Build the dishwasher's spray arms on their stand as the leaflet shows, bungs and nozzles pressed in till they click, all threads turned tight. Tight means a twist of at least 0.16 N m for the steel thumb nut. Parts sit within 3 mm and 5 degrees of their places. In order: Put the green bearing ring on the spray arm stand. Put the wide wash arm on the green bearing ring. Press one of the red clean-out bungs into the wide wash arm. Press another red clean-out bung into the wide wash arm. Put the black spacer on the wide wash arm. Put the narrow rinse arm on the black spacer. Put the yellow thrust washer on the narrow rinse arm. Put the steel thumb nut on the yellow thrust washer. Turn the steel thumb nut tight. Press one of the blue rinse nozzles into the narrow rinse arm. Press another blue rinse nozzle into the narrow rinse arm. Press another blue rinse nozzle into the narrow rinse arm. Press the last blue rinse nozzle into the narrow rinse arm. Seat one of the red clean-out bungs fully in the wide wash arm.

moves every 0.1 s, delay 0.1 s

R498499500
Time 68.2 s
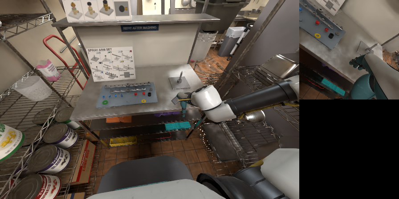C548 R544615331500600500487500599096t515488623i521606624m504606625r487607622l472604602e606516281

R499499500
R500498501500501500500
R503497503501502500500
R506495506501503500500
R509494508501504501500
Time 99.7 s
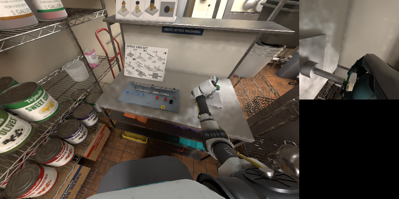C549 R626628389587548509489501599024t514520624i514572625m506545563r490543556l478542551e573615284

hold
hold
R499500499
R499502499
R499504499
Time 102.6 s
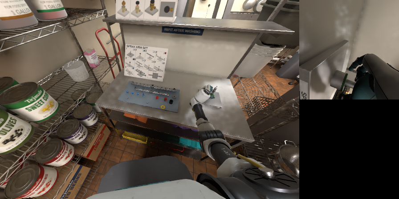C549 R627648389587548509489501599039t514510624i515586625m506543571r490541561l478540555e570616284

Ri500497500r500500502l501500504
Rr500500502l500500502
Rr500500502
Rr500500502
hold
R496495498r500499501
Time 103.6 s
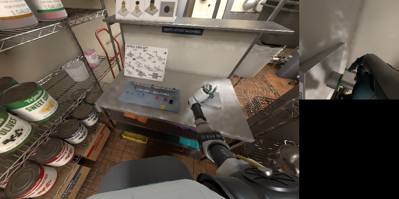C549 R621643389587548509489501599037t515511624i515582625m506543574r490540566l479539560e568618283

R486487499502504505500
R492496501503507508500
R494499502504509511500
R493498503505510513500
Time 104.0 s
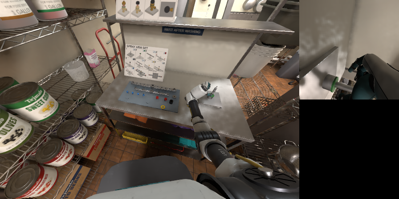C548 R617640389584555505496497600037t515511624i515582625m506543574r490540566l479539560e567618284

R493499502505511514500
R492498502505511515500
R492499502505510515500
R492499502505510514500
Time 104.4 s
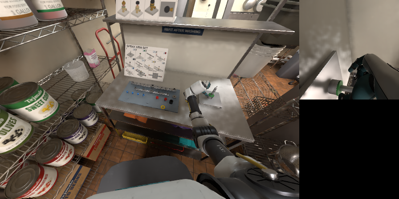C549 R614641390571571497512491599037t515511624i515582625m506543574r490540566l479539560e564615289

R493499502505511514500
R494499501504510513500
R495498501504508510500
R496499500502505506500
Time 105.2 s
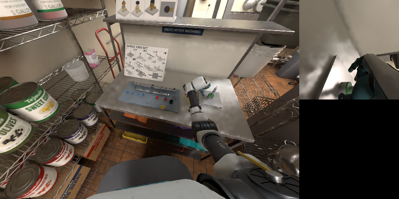C549 R610643391551585493532489594037t515511624i515582625m506543574r490540566l479539560e563611293

Ri500501500
Rt500497501i500504501m500500505
Rt500490501i503511501m499505523
Rt500483500i505516500m498528543
Rt500482498i506515499m497552542
Rt500487498i505510499m498554525
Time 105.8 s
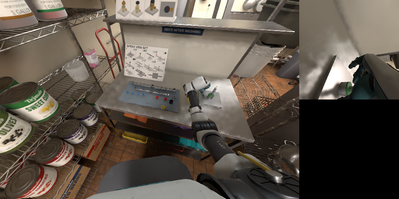C549 R610643391552585493532489594066t515497625i519597626m504559611r490540566l479539560e563611293

Ri504506499m503532506
Ri502503499m503515500
hold
B500500501
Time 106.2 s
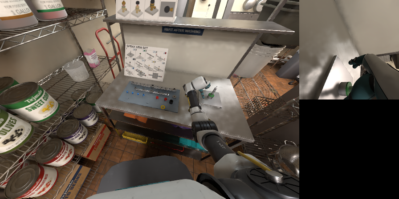C549 R610643391552585493532489594096t515487623i524604625m506604625r490540566l479539560e563611293

B500500508
B500500521
B500500535
B499500548
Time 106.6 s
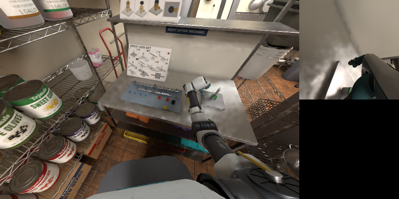C548 R610643391551585493532489594096t515488623i524603625m506606626r490540566l479539560e564611293

B499501559
B500501566
B500500571
B499500572
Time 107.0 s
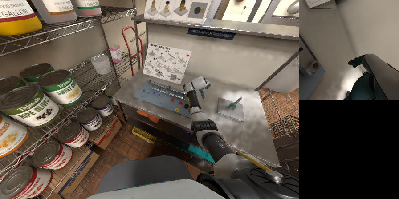C548 R610642391552585493532489594096t515488623i524603625m506606626r490540566l479539560e565611292

B499501569
B500501562
B500500553
B499500542
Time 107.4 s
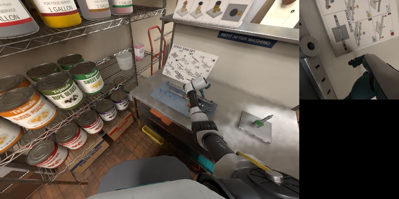C549 R610643391552585493532489594096t515488623i524603625m506606626r490540566l479539560e563611293

B499500529
B500500513
hold
R499498499
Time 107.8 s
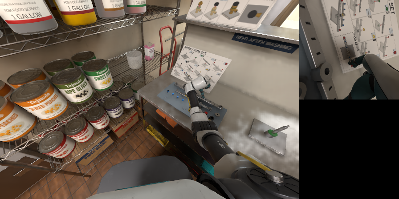C549 R610642391552585493532489594096t515488623i524603625m506606626r490540566l479539560e563611293

hold
hold
R498498499501502503500t500509502i500492501m500491500
R496497500503505507500t500512501i500489500m500488499
R495497501504508510500t500515501m500489500
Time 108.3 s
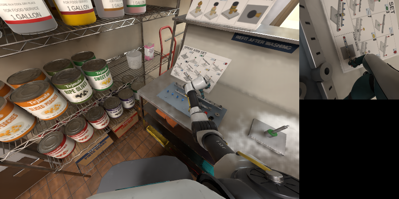C549 R610643391550586493533489594096t515490624i524600626m506604626r490540566l479539560e563610294

R494497501504510513500t500511500i500496498m500488500
R493497501505510514500t500511500i500492499m500488500
R493496501505510514500t500503500i500499500m500498500
R493497501505511514500t500510500i500494500m500497500r500501498l500500498
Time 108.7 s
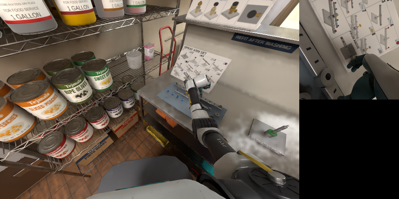C549 R607643392531595493548491587063t515508625i523587625m506585625r490540566l479539560e564608296

R493497501505511514500t500501500i500499500r500501500l501500500
R493497500505510514500t500508500i500494500m500493500r500500499l500500499
R493497500505510514500t500499500i500497500m500498500r500500501l500500501
R494497500504509512500t500507499i500496500m500497499r499500500l500501500
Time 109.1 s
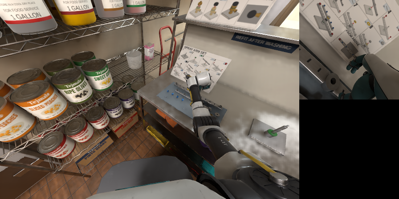C549 R603642393511599496562496579054t515514625i523583625m506582625r490540565l479539559e565606297

R495498500503506509500t500497500i501500500m500501500r500500501l500500501
R497498500502503504500
Ri500501500
hold
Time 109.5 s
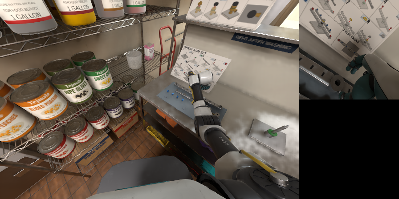C549 R601642394500600500568500573055t515512625i524582625m506582625r490540566l478539560e566605298

R499498498500500500500
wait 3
R499498499
R498498499
hold
hold
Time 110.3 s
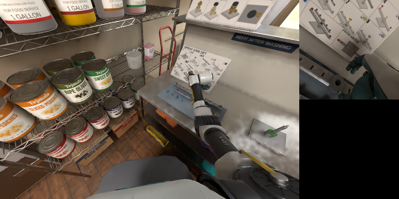C549 R601642393500600500568500573056t515511625i524582625m506582625r490540566l478539560e566605298

hold
R497506501
R495514503
R495518503
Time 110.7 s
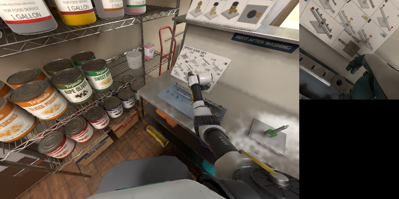C549 R600646394500600500568500573056t515511625i524582625m506582625r490540566l478539560e564605298

R497516501
R498514499
R499511499
R499505499
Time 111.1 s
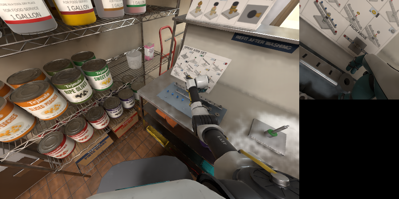C549 R600653395500600500568500573056t515511625i524582625m506582625r490540566l478539560e563605298

R499500499
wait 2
Rt500505500i500495500m500495500
hold
Rt500505500i500495500m500495500
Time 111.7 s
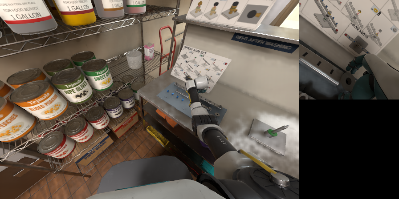C549 R600653395500600500568500573054t515512625i524581626m506581625r490540566l478539560e563605298

Rt500504500i500495500m500495500
Rt500504500i500495500m500495500
Rt500500499i500495500m500495500
Rt500499500i500495500m500495500
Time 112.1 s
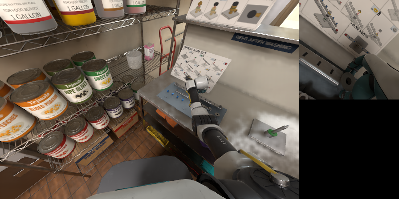C549 R600653395500600500568500573042t515517625i524574626m506574625r490540566l478539560e563605298

Ri500494500m500495500
Rt500505499i500498499m500498499
Rt501513498i499496499m500497498r500500498l501501498
Rt501519496i499494498m500494497r500500497
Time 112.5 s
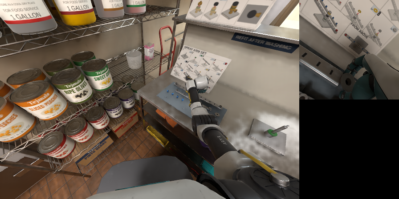C549 R600653395500600500568500573038t515517624i524570625m506571625r490540565l479539559e563605298

Rt501518497i499492498m500493498l501500497
R499494499t501518497i499491498m500492498r500500497l500500498
R499488499r500500497l500500498
R499480499r500500497l500500498
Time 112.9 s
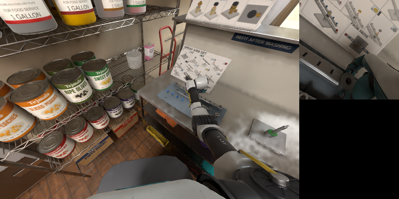C549 R600652395500600499568500573037t515519624i524571625m506571625r490540562l479540556e563605298

R499474499m500491497r500500497l501501498
R505472495
R514474488r500501497l500501498
R526475480500499500500
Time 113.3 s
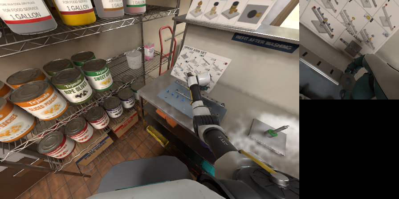C549 R601644394500600500568500573037t515519624i524571625m506571625r491540559l479540554e565605298

R535473473500498500500
R540468469500498500500r499501499l500501498
R541467468500498500500
R540467469500498500500
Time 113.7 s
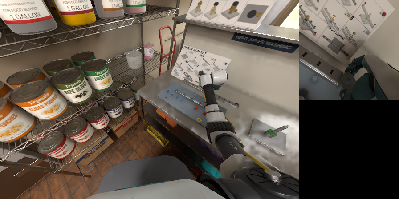C549 R618632382500600500566500575037t515519624i524570625m507571625r490542557l478542551e582606288

R539468470500498500500r500501499
R541467469500498500500
R541467469500498500500
R536470472500498501500
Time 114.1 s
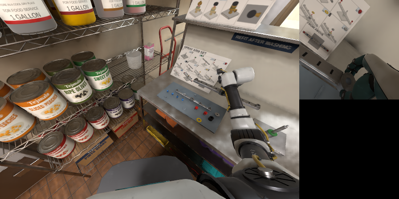C549 R633622371500600500564500577037t515519624i524570625m507571625r490542556l478542551e597601279

R529474477500498501500
R519481484
hold
R500495498
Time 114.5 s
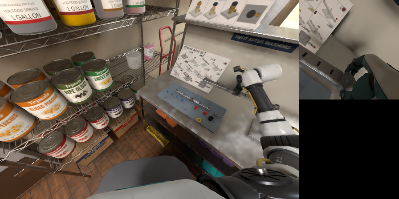C548 R643614364499600500562500578037t515519624i524570625m507571625r490542556l478542551e612590268

hold
R499497499
hold
B498498500
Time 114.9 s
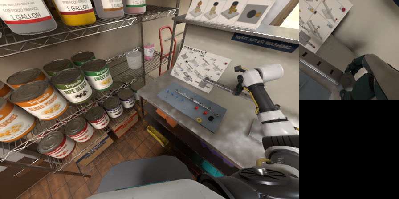C549 R644614364499600500562500578037t515519624i524570625m507571625r490542556l478542551e613589268

B493494499
B488490497
R502497496500500500500 B484486495
B480482494
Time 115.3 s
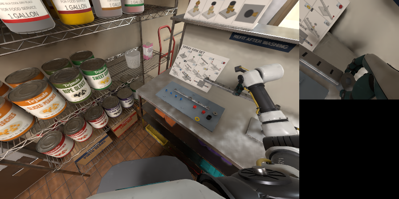C549 R644614363500600500562500578037t515519624i524570625m507571625r490542556l478542551e613589267

B476479494
R498496498t502518496r500501500 B473476493
B470474492
B469474492
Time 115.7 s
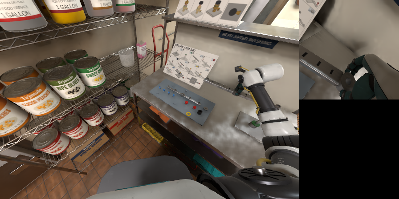C549 R644614363500600500562500578037t515519624i524570625m507571625r490543556l478542551e612589269

B469473492
B469473491
B470474492
B471475492
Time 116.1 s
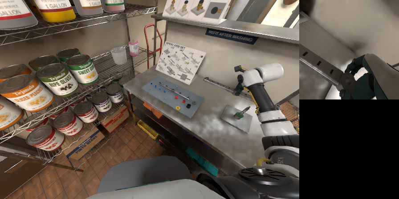C548 R644614364499600500562500578037t515519624i524571625m507571625r490543556l478542551e611589270

B473476493
B477479494
R498497500 B480483495
B484486495
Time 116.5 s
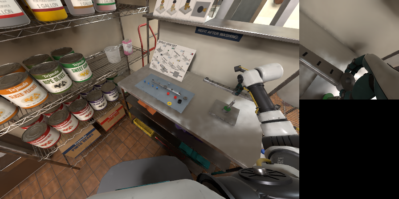C548 R643614364499600500562500578037t515519624i524571625m507571625r490543556l478542551e611589270

B489490497
B494495498
hold
hold
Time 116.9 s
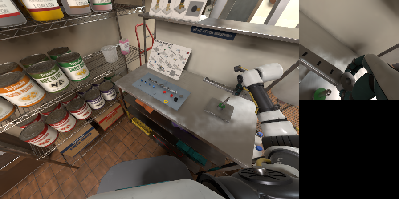C548 R643614364499600500562500578037t515519624i524571625m507571625r490543556l478542551e612589268

hold
hold
hold
hold
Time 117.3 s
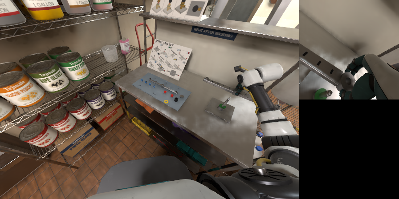C549 R644614363500600500562500578037t515519624i524571625m507571625r490543556l478542551e613589268

hold
hold
R491499496
R484502493499501499500
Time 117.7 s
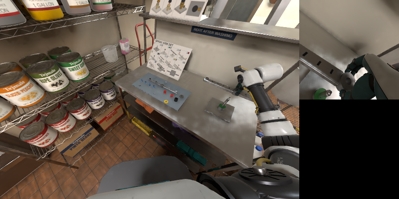C548 R643614364500600500562500578037t515519624i524571625m507571625r490543556l478542551e613589268

R482503491
R484502491499501499500
R490502494
R495504497
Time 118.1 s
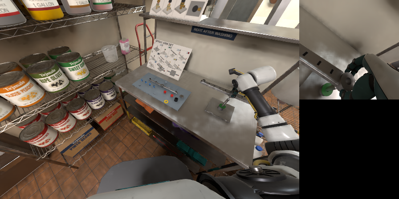C548 R637616361501600499563500577037t515519624i524571625m507571625r490543556l478542551e614590264

R498505499
R499506499
R499505499
R499505499
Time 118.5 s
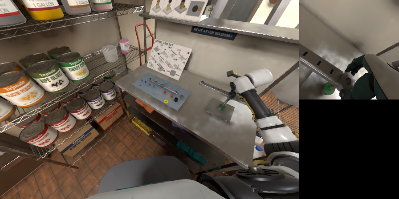C549 R637620360501600498563501577037t515519624i524571625m507571625r490543556l478542551e614591263

R499504499
R498505499
R499504499
R499505499
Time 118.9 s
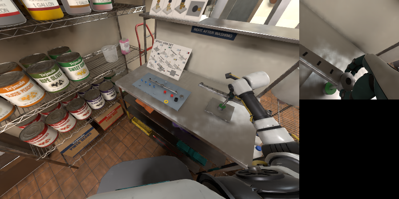C548 R637623360501600498563501577037t515519624i524571625m507571625r490543556l478542551e613593263

R499513499
R498523499
R498532499
R499535499
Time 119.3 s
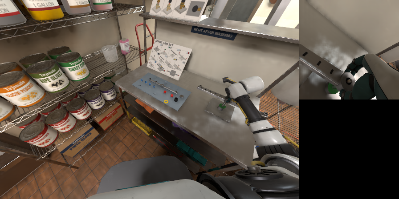C548 R637631360501600498563501577037t515519624i524571625m507571625r490543556l478542551e611596263

R499529499
R498518499
R498506499
hold
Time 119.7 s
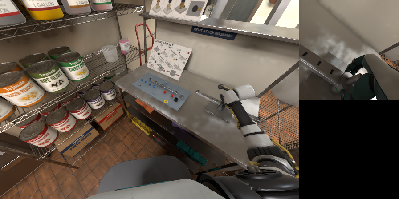C549 R637643360501600498563501577037t515519624i524571625m507571625r490543556l478542551e606603262

hold
R499499499t501513498i500493499m499494499
Rt500504500i500498500m500498500
Rt500499500i500501500m500501500
R499496500t500497500i499503500m500503500
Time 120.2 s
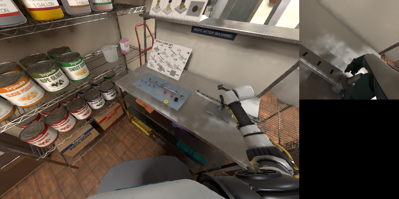C548 R637643361501600499563500577039t515518625i524572626m506572626r490543556l478542551e606603262

R499485500t500495500i500505500m500505500
R496472500t500491500i500511500m500511500r500498503l500498504
R485465504500498500500t500495500i500508500m500508500l500499503
R471467509500495500500t500498500r500498506l501498506
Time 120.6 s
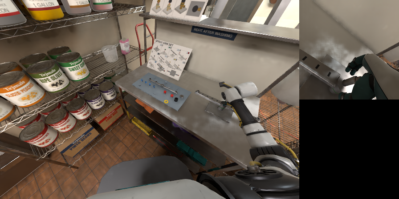C548 R636636361501600499563500577054t515511625i524580626m506580626r490542558l478541553e608601262

R457480514500493500500t500501500r500500504l501499504
R450495517500491500500r500500503l500500503
R447504519500491500500r500500502l500500502
R447505519500491500500r500500502
